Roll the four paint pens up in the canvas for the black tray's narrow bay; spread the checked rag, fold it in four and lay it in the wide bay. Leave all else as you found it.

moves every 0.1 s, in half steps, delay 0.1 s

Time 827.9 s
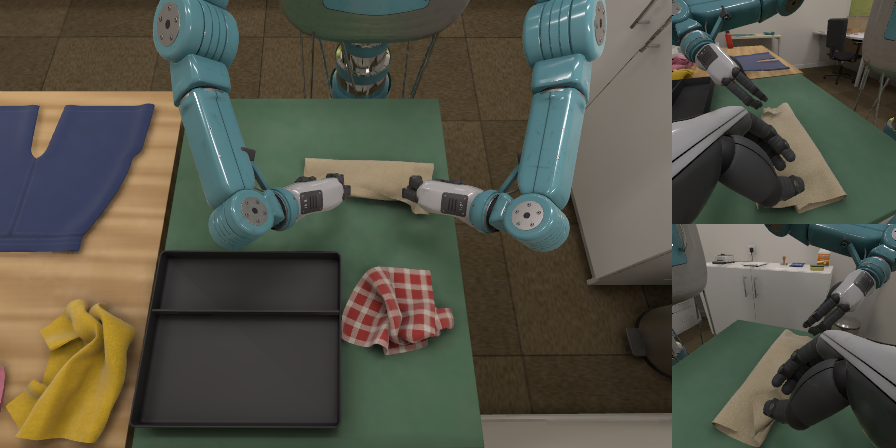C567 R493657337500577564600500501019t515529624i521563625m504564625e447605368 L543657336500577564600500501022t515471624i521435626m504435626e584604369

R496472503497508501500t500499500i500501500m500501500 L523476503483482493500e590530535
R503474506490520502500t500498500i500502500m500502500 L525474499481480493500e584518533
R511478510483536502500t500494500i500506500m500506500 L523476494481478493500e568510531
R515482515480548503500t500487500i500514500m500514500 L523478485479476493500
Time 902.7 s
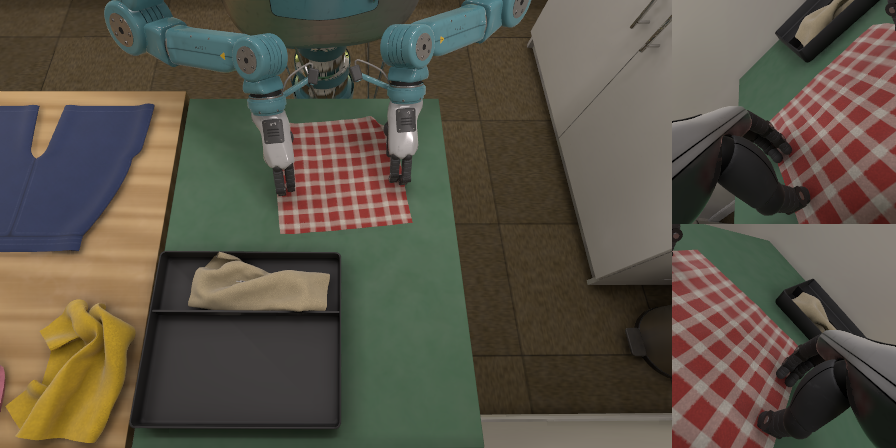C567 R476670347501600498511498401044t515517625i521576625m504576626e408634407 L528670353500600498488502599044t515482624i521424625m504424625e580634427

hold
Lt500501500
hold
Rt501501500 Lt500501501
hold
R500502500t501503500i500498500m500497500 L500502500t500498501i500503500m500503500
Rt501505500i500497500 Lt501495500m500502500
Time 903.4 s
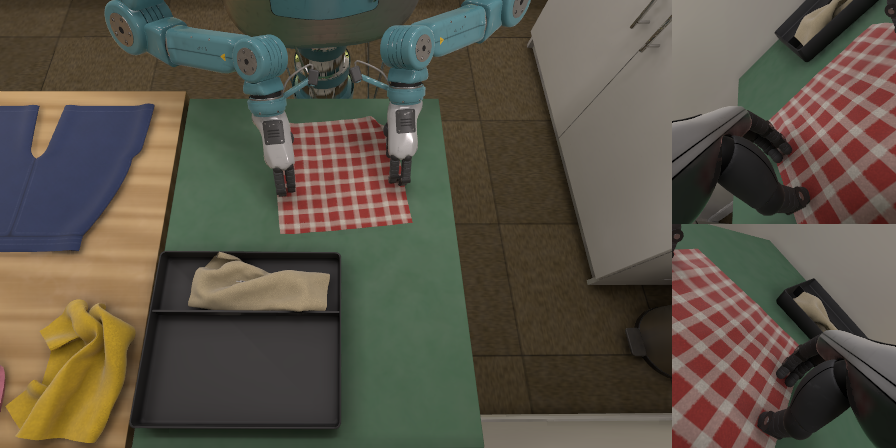C567 R476670347501600498511498401044t515517624i521576625m504576626e408634407 L528670353500600498488502599044t515482624i521424625m504424625e580634427

Rt501515498i500491499m500495499 Lt501485497i499510498m500505499
Rt502525494i499485497m500492497 L502504501t502474494i499515497m500508498
Rt502526493i499484496m500491497 Lt502474492i499516496m500509497
Rt502519494i500487497m500491498 Lt502481494i500513497m500509498
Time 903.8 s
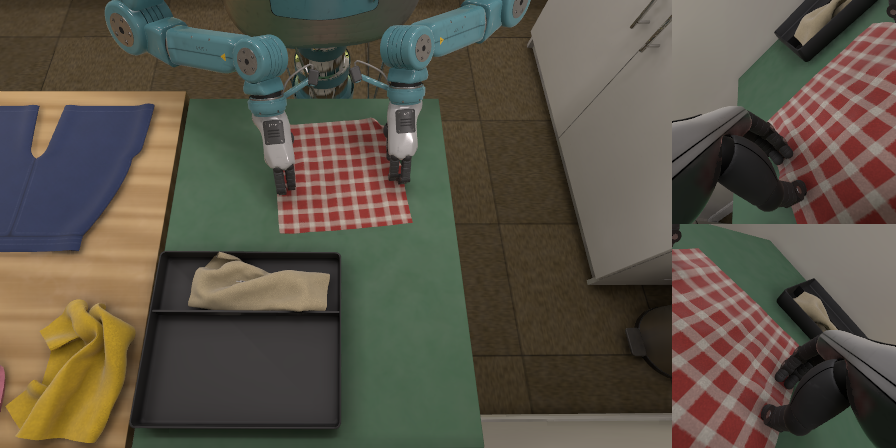C567 R476670347500600498511498401017t516534621i521565624m504569624e408634407 L528670353500600498488502599017t516465621i520436623m504430624e580634427

Rt501510497i500492498m500493499 Lt501491497i500508498m500507499
Rt498481506i501510504m500504503 Lt498520507i501489504m500497503
Rt498483507i500508504m500503503 Lt498519507m500497503
Rt498490504i500505502m500503501 Lt499510504i500495502m500497502
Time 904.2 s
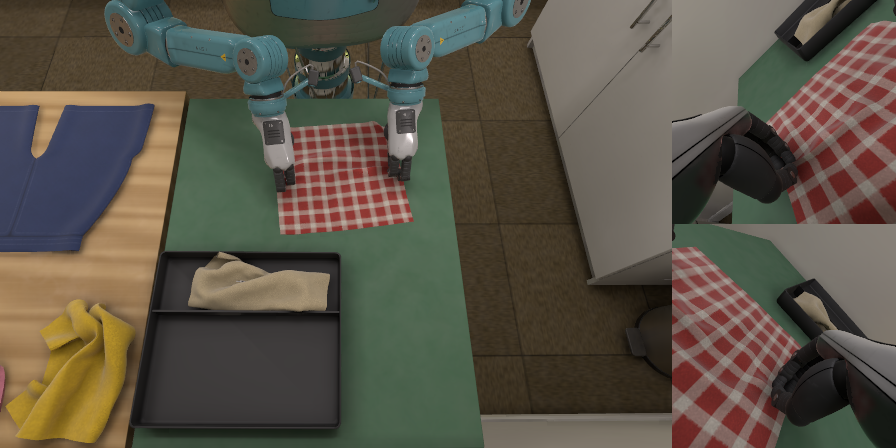C567 R476670347500600498511498401001t517544619i521558622m504562623e408634407 L528670353500600498488502599004t517458620i521441623m504437623e580634427

Rt500508498i500494498m500496499 Lt501490497i500507498m500504499
Rt500502500i500496500m500496500 Lt502478492i499516495m500508497
Rt500502501 Lt502476491i499516495m500508497
Ri500500502m500497501 Lt502484494
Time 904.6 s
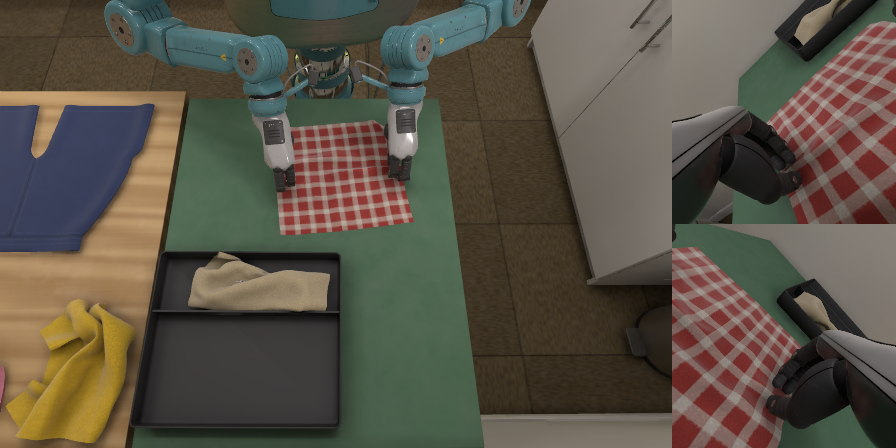C567 R476670347500600498511498401009t516537622i521560624m504563624e408634407 L528670353500600498488502599005t516460621i521441623m504437624e580634427

R500498500i500497500m500496500 Lm500503499
Rt500499500i500499500m500499500 L500498500i500510497m501503500
Rt501510497i500492498m500496499 Lt502487494i500511496
Rt502520492i499487495m500494497 Li500512496m500504500
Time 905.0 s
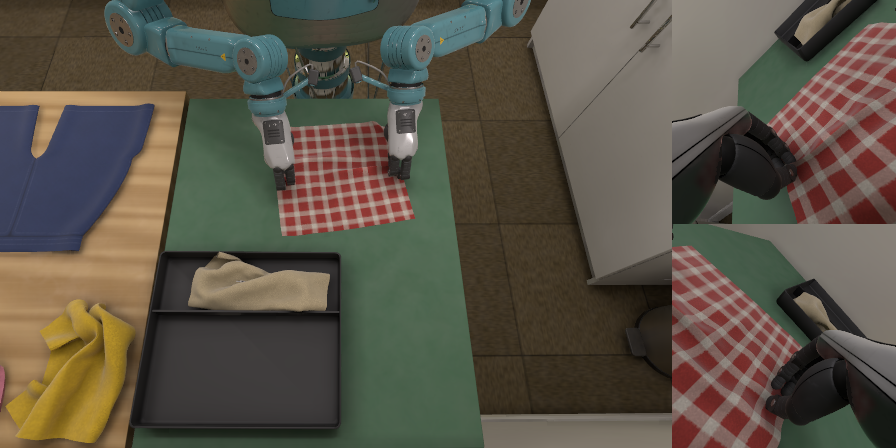C567 R476670347500600498511498401008t515536624i521559625m504559625e408634407 L528670353500600498488502599000t516455620i520442623m504442622e580634427

Rt502524490i499484493m500492496 Lt502486494i500513496m500504499
Rm500494497 Lt502485494
Rm500497499 Li499513495m500503499
Rt503514494 Lt502484493i499514495m500504499
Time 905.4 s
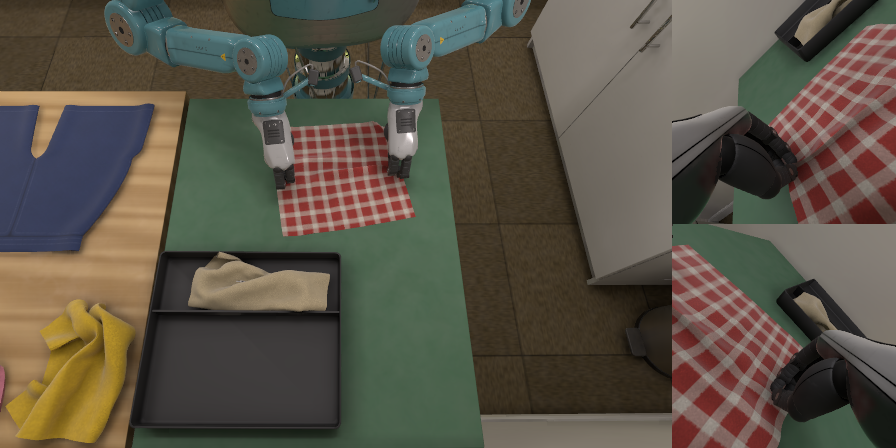C567 R476670347500600498511498401000t515547620i520554624m504553622e408634407 L528670353500600498488502599000t516455621i521443624m504444623e580634427

hold
Rt503514494i500487495m500497500 Li499515494
Rt501493504i501503502m500503503 Lt502483493
Rt500495504i500500502m500500503 Lt502483492m500504498
Rt500497503i499498501m500498502 Li499516493
Rt500502501i500495500m500496500
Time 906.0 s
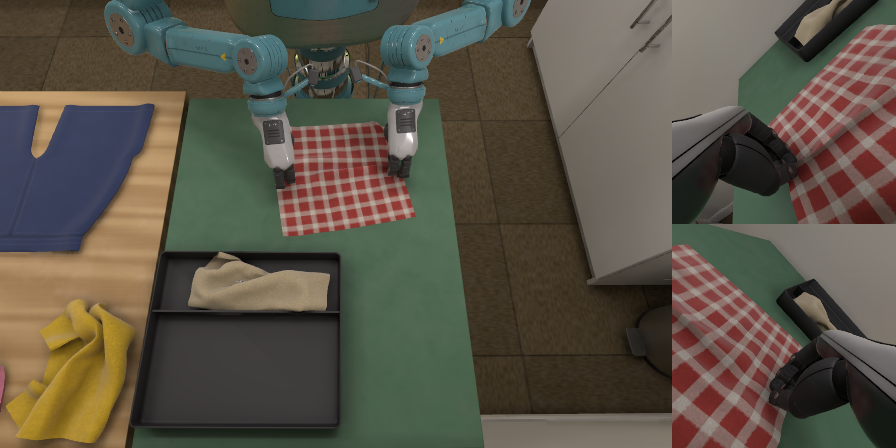C567 R476670347500600498511498401000t515542624i521555626m504554625e408634407 L528670353500600497488503599000t515454621i520442625m504445623e580634427

Rt500505500i500494499m500494500
Ri500494499m500494500
Rt501505499i499496499m500499500
Rt502515495i499489496m500496497
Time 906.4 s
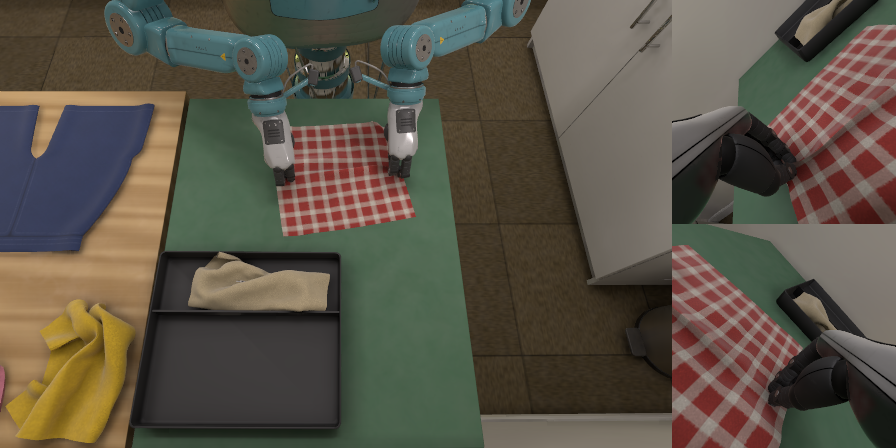C567 R476670347500600498511498401000t515543625i522552626m504549626e408634407 L528670353500600498488502599000t515453621i520442625m504445623e580634427

Rt503527489i498481492m501491495
Rt504531487i497479491m501489495
Li500517493
Rt505530487
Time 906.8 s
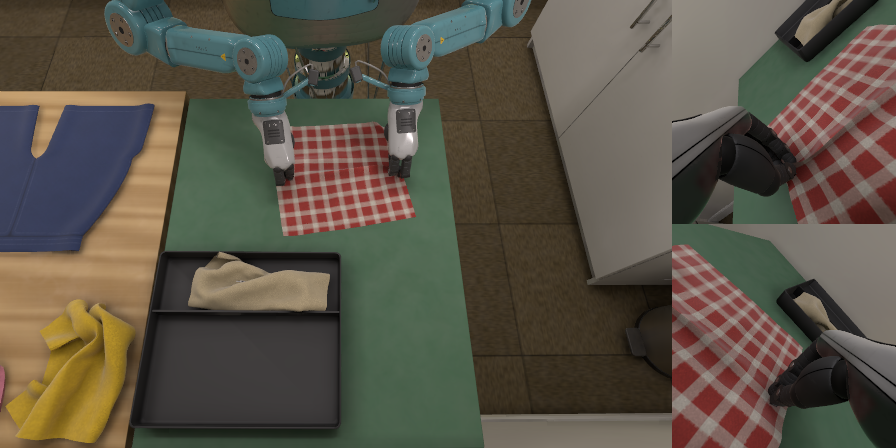C567 R476670347500600498511498401000t513544625i521549625m504547625e408634407 L528670353500600497488503599000t515453621i520442625m504445623e580634427

Rt505530487m501491495 Lt503485493
hold
hold
hold
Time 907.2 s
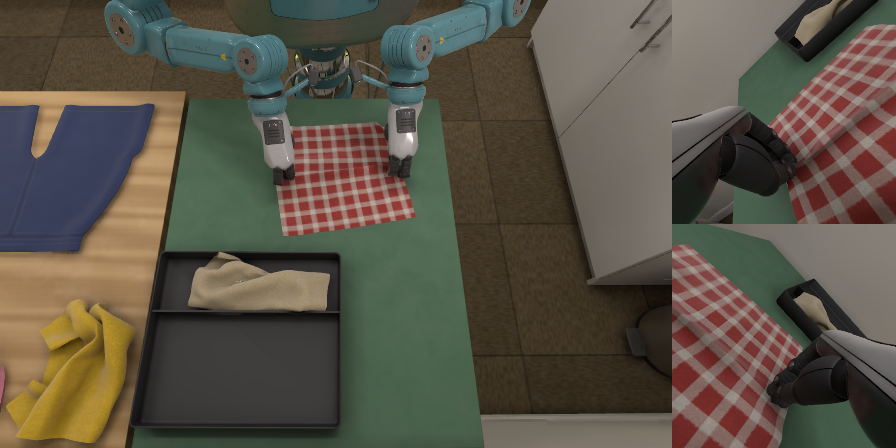C567 R476670347500600498511498401000t513547624i522549625m502547625e408634407 L528670353500600498488502599000t515453621i520442625m504445623e580634427

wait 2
R500492500t505525489i497483492m502493496
R500484500t504516494i497489495m502495497
R503486495t503498499i499503500m502505500
R506492492t502487500i500509500m501512500
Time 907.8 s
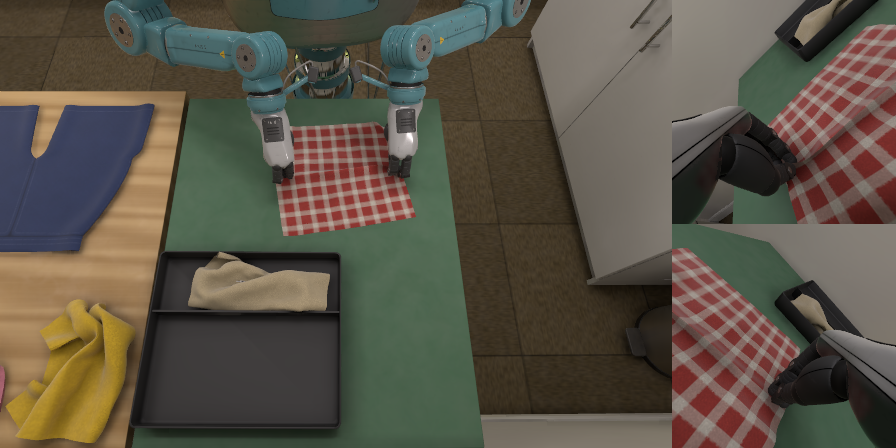C567 R476668347500600498511498401000t512546625i520551626m502547625e408634406 L528670353500600498488502599000t515453621i520442625m504445623e580634427

R506498492502500501500t502483500i501514499m500517501
R505504496504500500500t501480500i500516500m499523502
R502510496t501480500i500519500m501515500
R499512497m501513499
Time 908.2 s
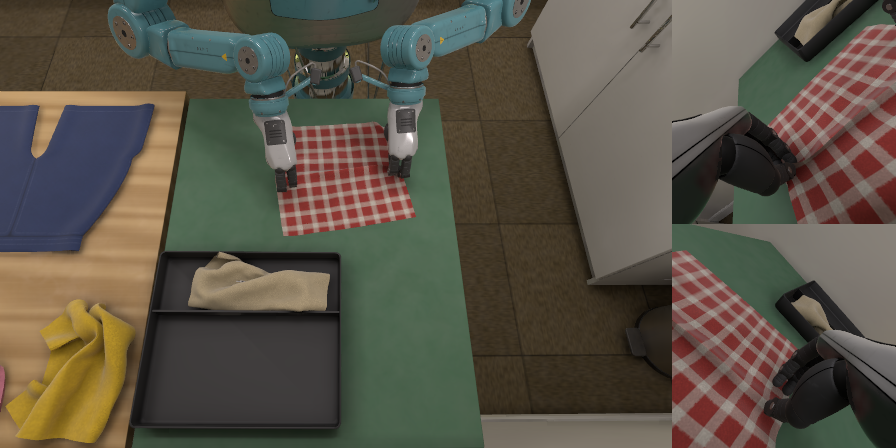C567 R477668346500600500511500401023t515528625i521566625m503568627e410634405 L528670353500600498488502599000t515453621i520442625m504445623e580634427

R500514500m501506499
R500514500
hold
hold
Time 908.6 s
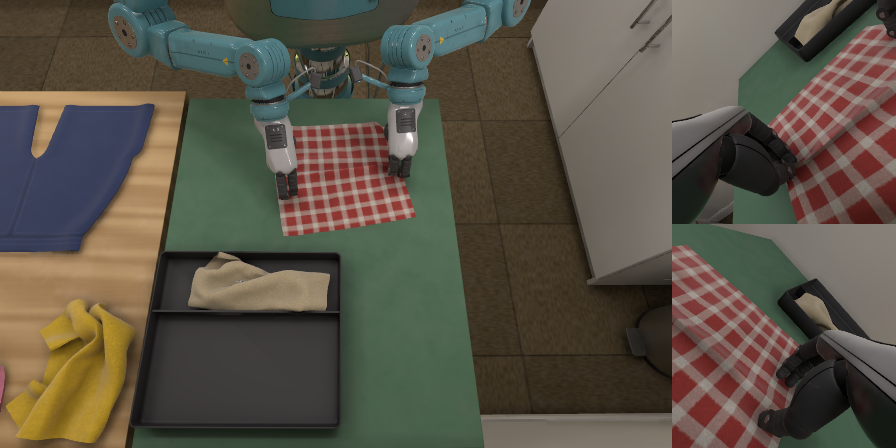C567 R477670345500600499512499401043t515518624i521576625m504575625e410634405 L528670353500600498488502599000t515453621i520442625m504445623e580634427

hold
Rm500502500
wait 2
R499504502t500503500i500497500m500498500
R499502502t500506500m500499500
Rt501516497i500491498m500495499
Rt502525494i500485497m500492498
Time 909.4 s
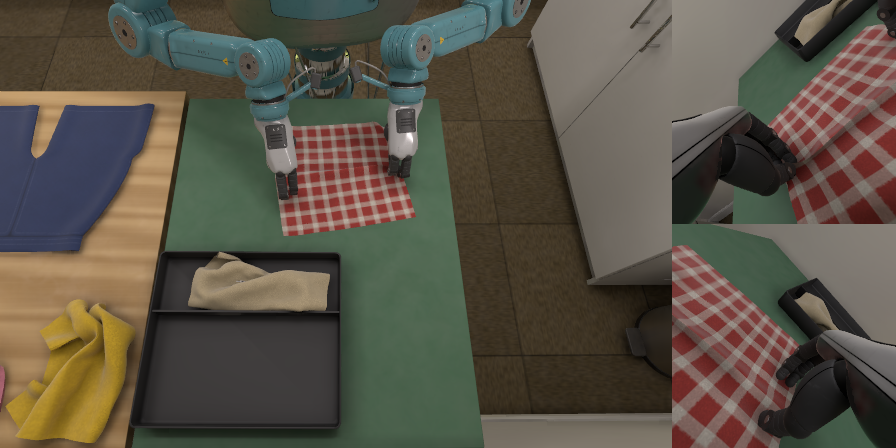C567 R477670346500600500512500401041t515519624i521574625m504575625e410634405 L528670353500600498488502599000t515453621i520442625m504445623e580634427

Rt502525493i500485496m500491498
Rt502517494i500488497m500491498
Rt501509497i500492498m500493499
Rt500505499i500494499m500494499
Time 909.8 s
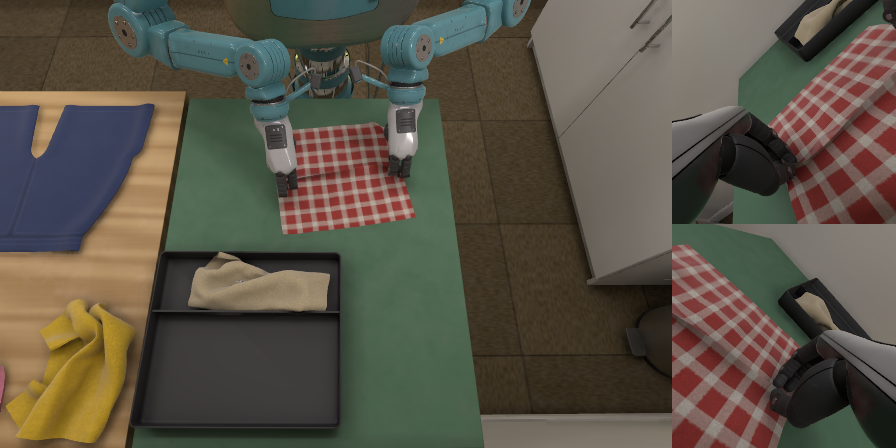C567 R477670346500600500511500401002t517545618i521558622m504565623e410634405 L528670353500600498488502599000t515453621i520442625m504445623e580634427

Rm500496500
Rt500507498i499492498m500496500
Rt501508497i499491497m500496500
Rt501509497i499490497m500496500
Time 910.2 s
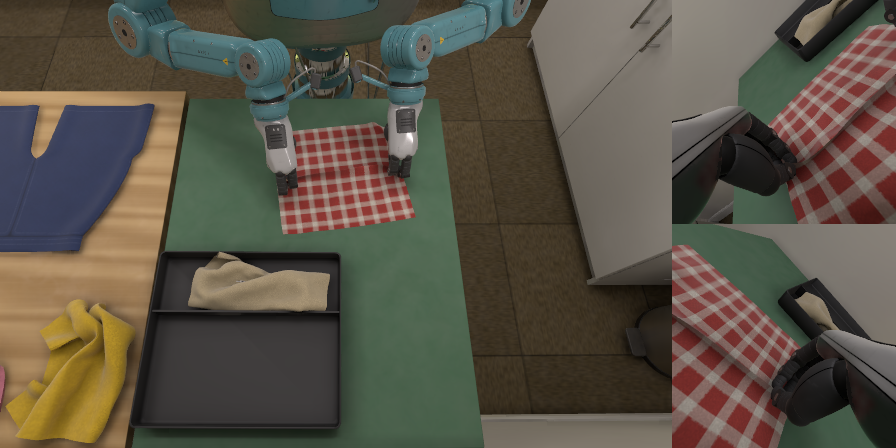C567 R477670346500600500511499401000t517546619i521557622m504560622e410634405 L528670353500600498488502599000t515453621i520442625m504445623e580634427

Rt501509497i500490497m500496500
Rt502510497i500489497m500496500
Ri500488496
Rt501512495i499487495m501496499
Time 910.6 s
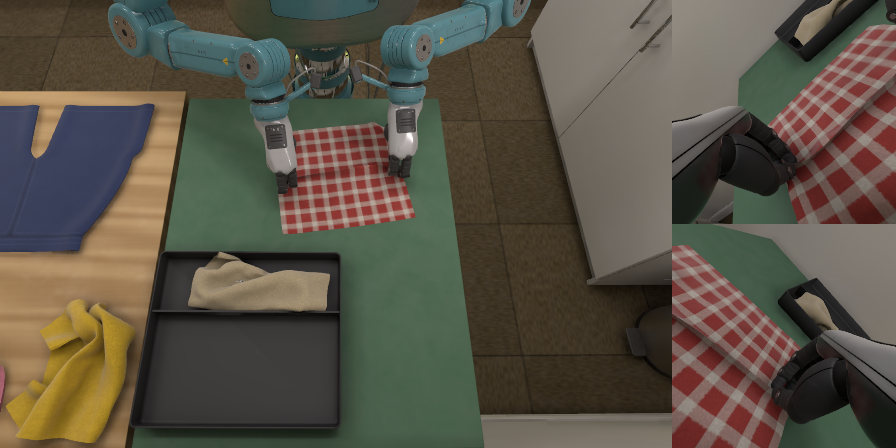C567 R477670346500600499511499401000t516547620i521556623m504556623e410634405 L528670353500600498488502599000t515453621i520442625m504445623e580634427

Ri499487495m501496499
Rt501513494
Ri499487495
Rt502514494m500496499
Ri499487495
R500502500
R500496500t501513494 L500494500t503487494i500515494m501504499
R499488502t501512495i498488495 L500486500t503488495m501503499
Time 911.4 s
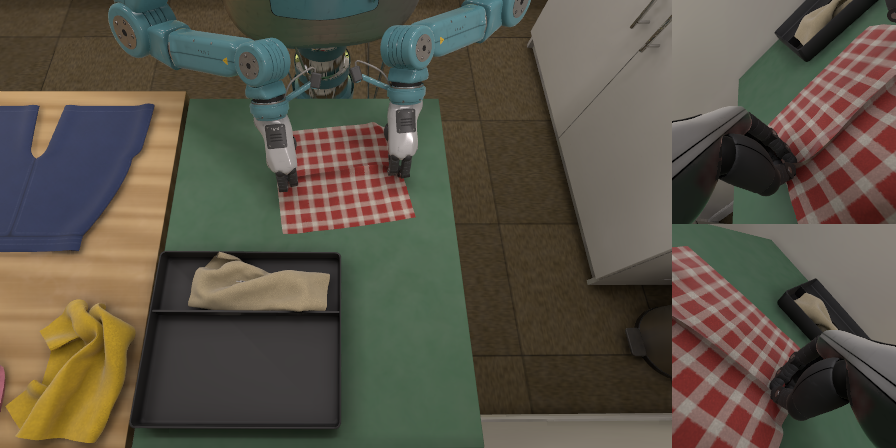C567 R477669346500600500511500401000t516549620i522553624m505552623e410634405 L528669353500600498488502599000t515453621i521442625m504445623e580634427

R499474502 L499472497t502489495i499514494
R498460504t502509496i498490496e498496486 L500462496i498514495
R500454504e500496482 L502456496t501489496
R500456504t503509496 L501458498t502490496i499513495
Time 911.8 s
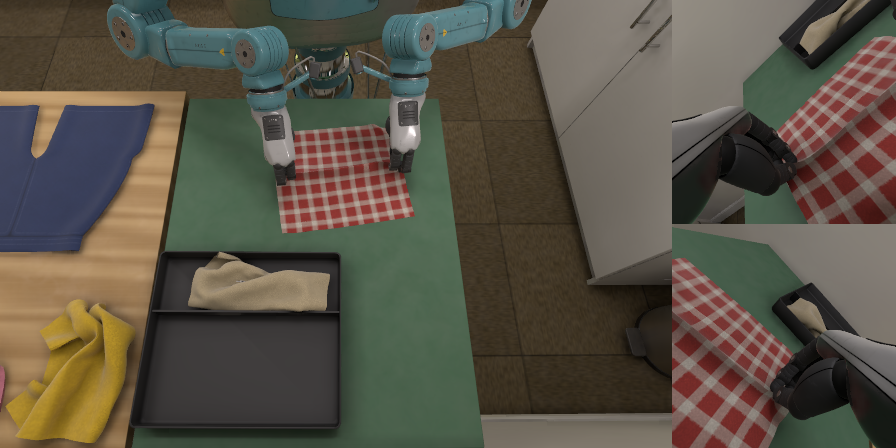C567 R477662346500600499511499401000t514548620i521554624m505552623e410634403 L529662353500600497488503599000t515453621i521442625m504445624e580634424

R499472502 L500474500
Li499514495
hold
L501500498
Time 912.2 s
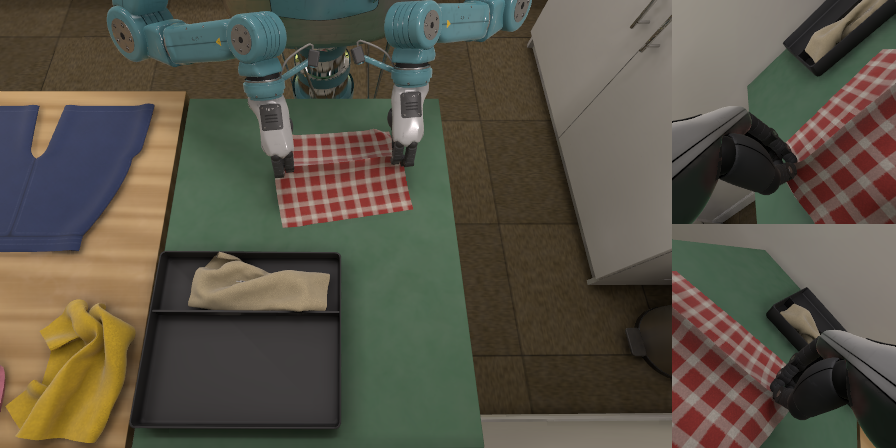C567 R476658347500600499511499401000t514548620i521554624m505552623e411634402 L529659353500600498488502599000t515453621i521442626m504445624e579634423

Rt503508497
Rt501492504i501500501m499502502
Rt501494504i501497501m499499502
hold
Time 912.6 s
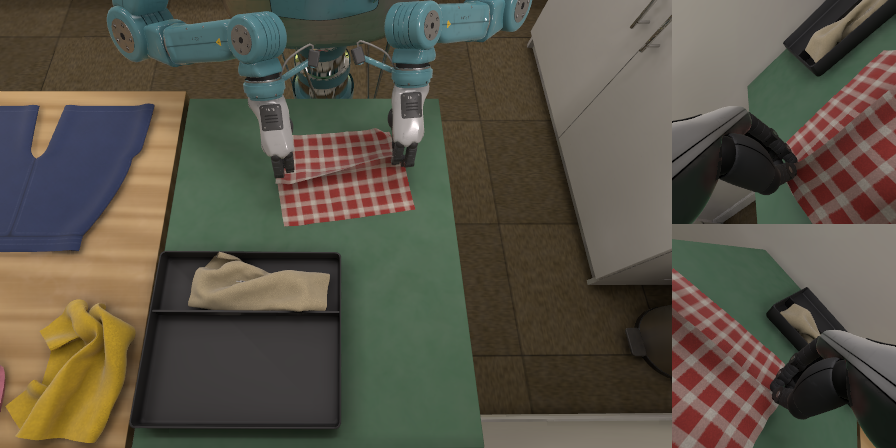C567 R476658347500600500511500401000t515546622i521555625m504553624e411634402 L529658352500600498488502599000t515453621i521442626m504445624e579634423

Rt501499501i499497499m500499500
Rt501510496i499491496m501496498
Rt502518493i498487495m501494497
Rt503519492i499487494
R500490500t503517493 L500490500
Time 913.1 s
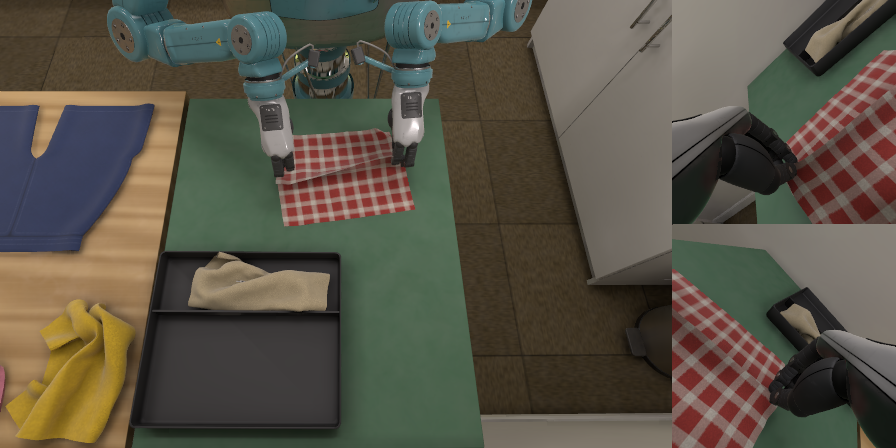C567 R476658347500600500511500401000t514545623i521552625m504550624e411634402 L529659353500600498488502599000t515453621i521442626m504445624e579634423

R502470501i499487494 L499470502
R502452501i498488495 L499452502
R499442502 L499442502e492494467
R499438502 L499438502
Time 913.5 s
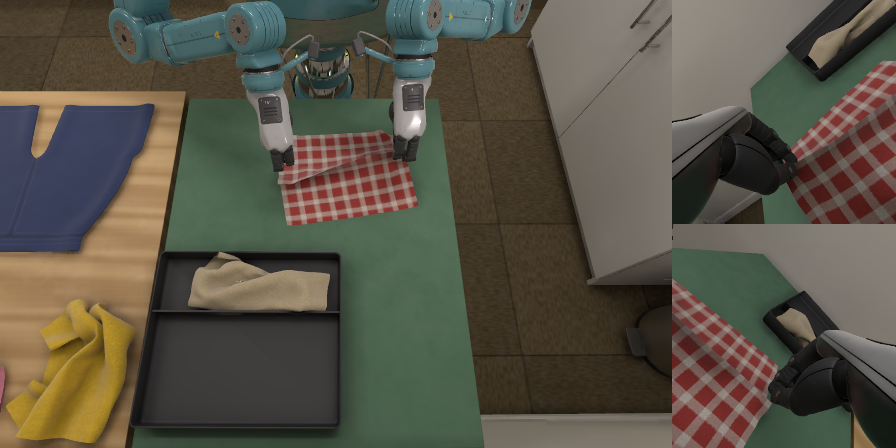C567 R477653347500600500512499401000t514545623i521552625m504550625e412634400 L528653353500600497488503599000t515453621i521442626m504445624e578634421

R501438503 L499438502
R501444498 L500446500
R501460494 L500460496
R500488491 L500486491
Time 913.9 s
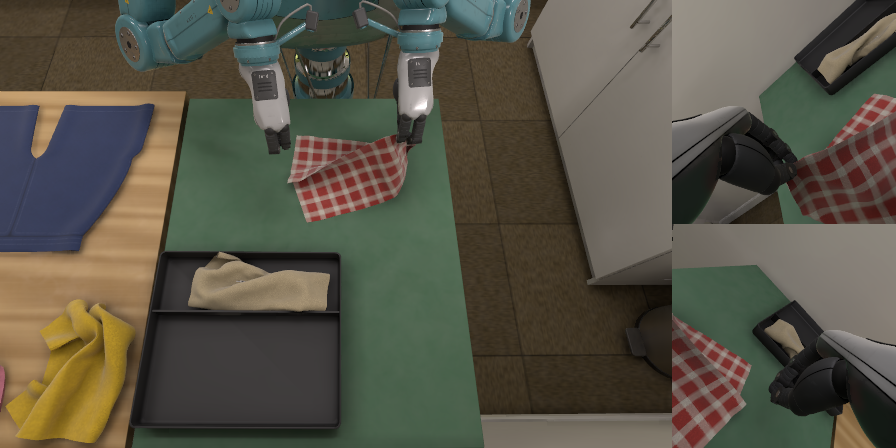C567 R477640347501600499511499401000t514545623i521552625m504550625e417632394 L528640353500600497488503599000t515453622i521442626m504445624e576633413

R501526489 L502524488
R502552483 L503552481
R503556477e482500513 L503558477
R503552468 L504554471500500500500
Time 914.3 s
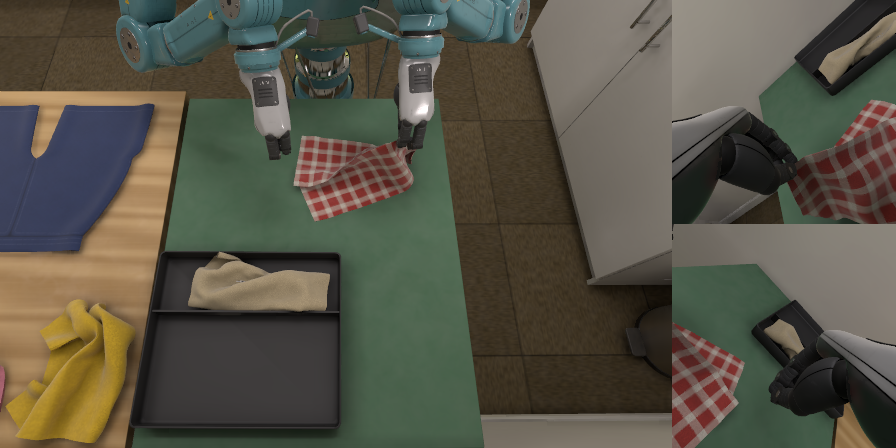C567 R477643344500600500511500401000t514545623i521552625m504550625e417633394 L529643350500600498488502599000t515453621i521442626m504445624e576633413

R503550463 L505550464
R504548462 L505548460
R504546457 L504544457
R505542455 L505540455
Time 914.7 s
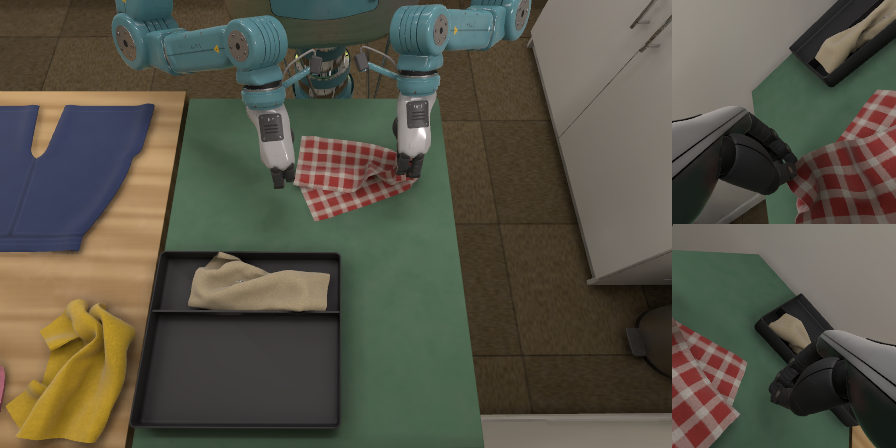C567 R478655336500600500511500401000t514545623i521552625m504550625e415632394 L530656342501600498488502599000t515453621i521442626m504445624e576633414

R504538453 L505538451
R506534449 L506534449e497494476
R505530446 L504532448e496492473
R505526451 L505526451
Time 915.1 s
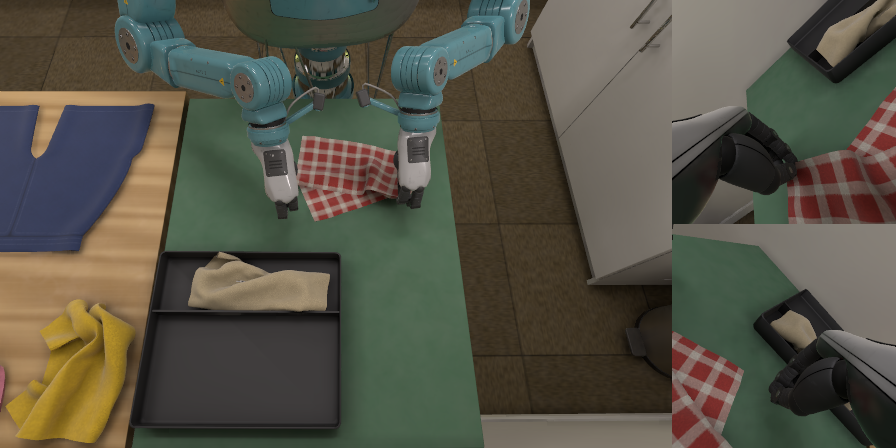C567 R479663326500600500511500401000t514545623i521552625m504550625e417632392 L531663332501600498488502599000t515453621i521442626m504445624e575632411

R504520462 L504520462
R501514476 L503514477
R502512488 L502512488
R502512496 L500510496
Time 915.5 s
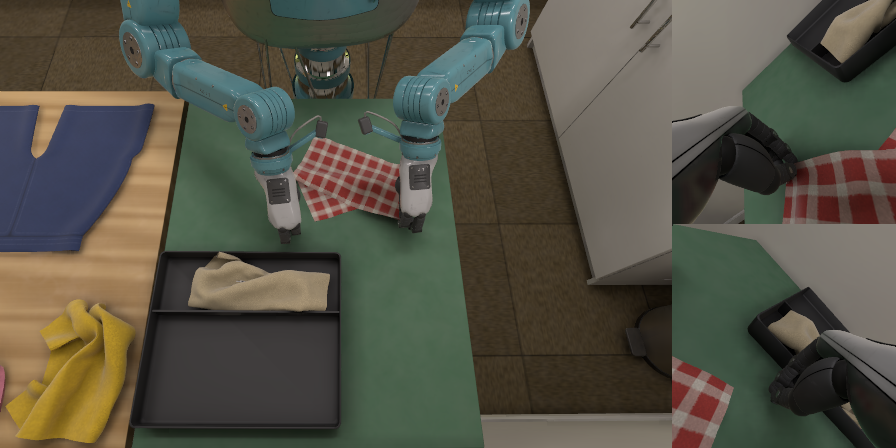C567 R480667318500600500511500401000t514545623i521552625m504550625e420630388 L532668324500600498488502599000t515453621i521442626m504445624e574631407

hold
hold
hold
R492480507500508500500t503513494i499490495m500497498
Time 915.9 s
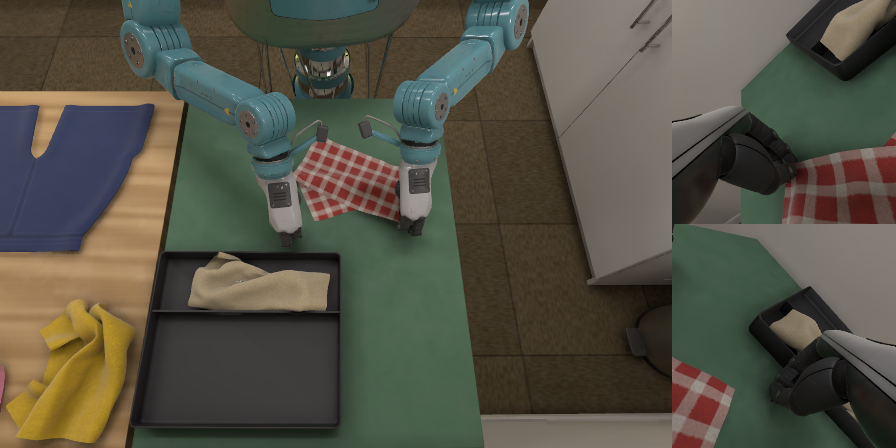C567 R480669318500600500511500401000t514545623i521552625m504550625e421631388 L532669323500600498488502599000t515453621i521442626m504445624e573631407

R484460521500516500500t502498499i500502499m500508500
R477452549500524500500t501480501i500516501m500519502e488508519
R470458575499530502500t502476502i500520501m500524502
R467474593499534502500t500475501i500521500m500516500 L500500500
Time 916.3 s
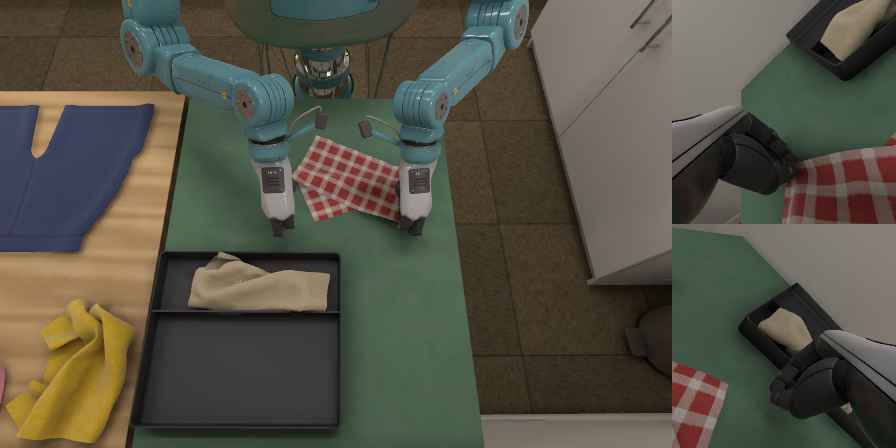C567 R477662323501600499501499400000t515542623i521556625m504557625e419632391 L532669323500600498488502599000t515453621i521442626m504445624e574631407

R469490599502534501500m500510499
R475498584502528501500t500493500
R482500561502520501500
R491500531
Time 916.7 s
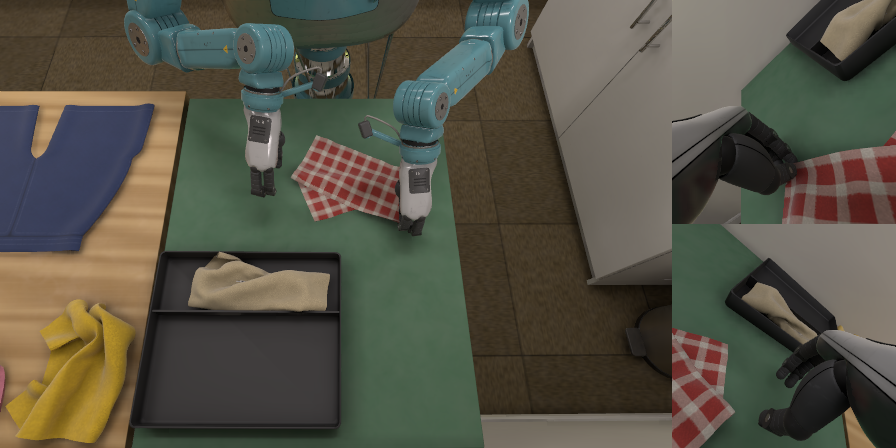C567 R470658342500600499478499403042t515518624i521576625m504575625e417636403 L532669324500600498488502599000t515453621i521442626m504445624e574631407

R497500510
hold
hold
R513504500497504501500t500504500i500498500m500497500
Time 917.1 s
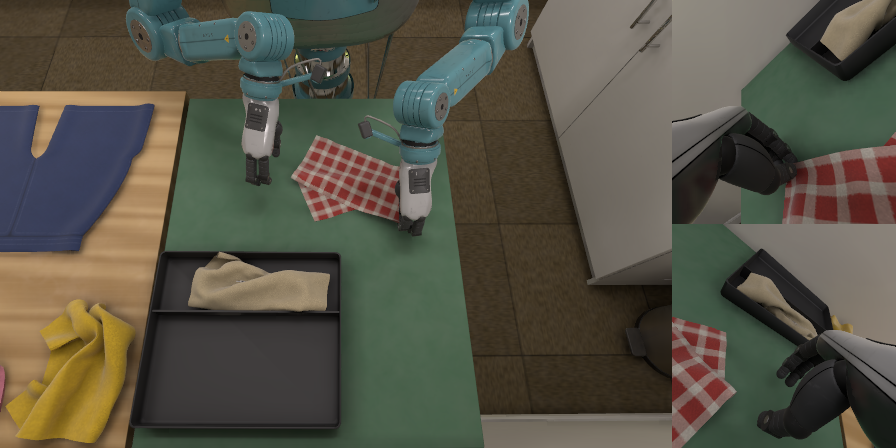C567 R469658346500600499474499404044t515517625i521577625m504576625e417637406 L532669323500600498488502599000t515453621i521442626m504445624e574631407

R531508500495508502500t500506500i500496500m500495500e529504492
R548512498495512502500t500505500
R557518498494512503500i500496500m500497500
R548534498495508502500t500503499i500499500m500499500
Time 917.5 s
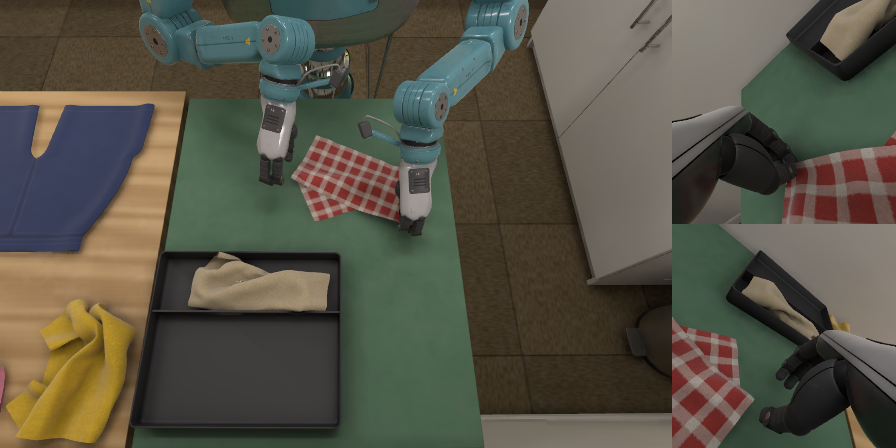C567 R477660346499600496467496406035t515522625i521573625m504572625e423637405 L532669323500600498488502599000t515453621i521442626m504445624e574631407

R532546499t500509498i500495499m500497499
R513538500t500501500i501500500m500499500
R504522500t500506499i500496499m500498499
R500512500t500495501i500501501m500501501
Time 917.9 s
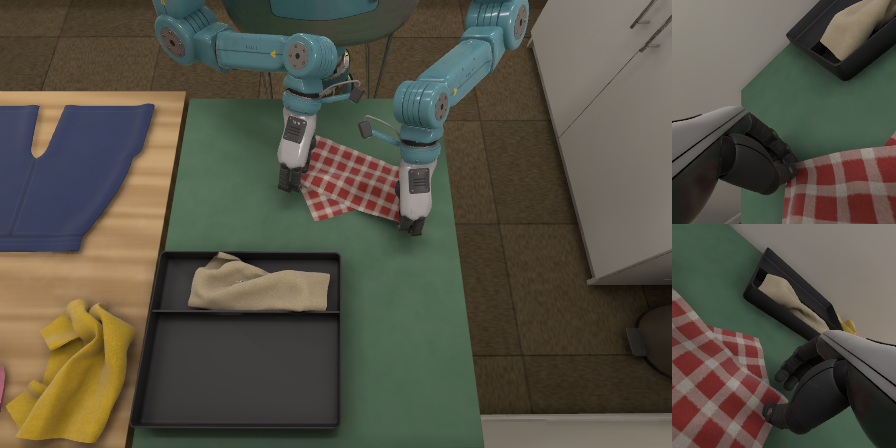C567 R483669345498600494465494406028t515527624i521570625m504570625e429638406 L532669323500600498488502599000t515453621i521442626m504445624e574631406

R500510500
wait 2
Rt500496501
hold
Rt500499501i500497500m500497500
Rt500504499i500496499m500497499
